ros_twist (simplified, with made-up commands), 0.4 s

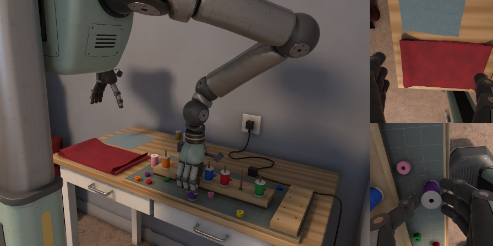R 306 -222 55, 0 0 -100, -100 -2 0, 28, tips 0 -24 144, 23 21 147, 0 22 146, -23 21 146. L 480 319 213, 0 0 -100, 0 -100 0, 126, tips 0 76 145, 23 -74 147, 0 -74 147, -23 -74 147. Base. Camera -423 -632 501, 82 50 -28, 53 -85 3

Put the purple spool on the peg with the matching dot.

right_twist: {linear: {x: 0.001, y: 0.001, z: -0.012}, angular: {x: 0.00, y: 0.00, z: 0.00}}
right_gripper: {position: 0.025}
right_thumb: {thumb_x: 0.000, thumb_y: -0.003, thumb_z: 0.000}
right_index: {index_x: 0.000, index_y: -0.008, index_z: 0.000}
right_middle: {middle_x: 0.000, middle_y: -0.011, middle_z: 0.000}
right_ring: {ring_x: 0.000, ring_y: -0.012, ring_z: 0.000}
left_twist: {linear: {x: 0.000, y: 0.000, z: 0.000}, angular: {x: 0.00, y: 0.00, z: 0.00}}
left_gripper: {position: 0.126}
left_thumb: {thumb_x: 0.000, thumb_y: 0.000, thumb_z: 0.000}
left_index: {index_x: 0.000, index_y: 0.000, index_z: 0.000}
left_middle: {middle_x: 0.000, middle_y: 0.000, middle_z: 0.000}
left_ring: {ring_x: 0.000, ring_y: 0.000, ring_z: 0.000}
cmd_vel: {linear: {x: 0.000, y: 0.000}, angular: {z: 0.000}}
